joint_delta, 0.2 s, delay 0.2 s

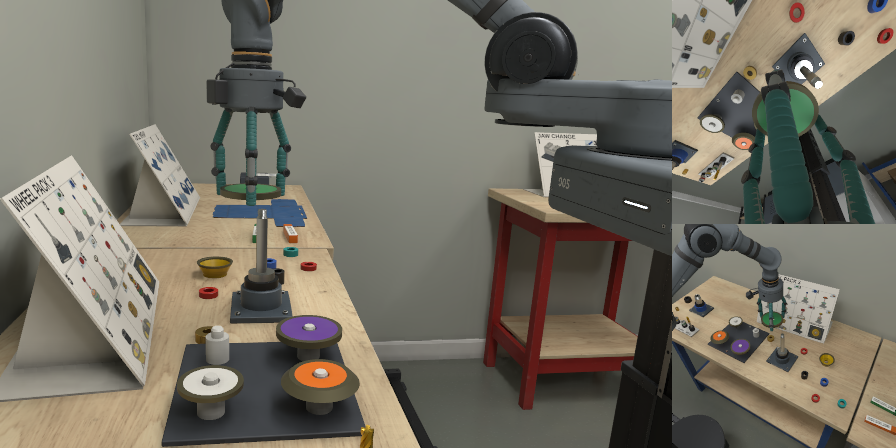R joints 40 -8 41 88 -16 60 -48, 534 -323 233, 0 0 -100, 0 -100 0, 99. Torso joints 934. Base. Camera 536 590 403, -15 -96 -23, -99 15 4

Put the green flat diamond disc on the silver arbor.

R542528557434495508429487
